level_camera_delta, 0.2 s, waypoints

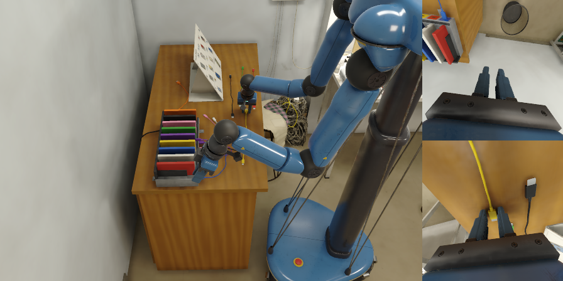R 170 1148 1469, 4 96 26, -99 1 12, 24. L -60 890 781, -42 91 2, -5 0 -100, 18. Base. Camera 1915, -1 68 73, 100 1 0

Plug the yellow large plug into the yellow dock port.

R500501500500500500500 L500500500 B500500500
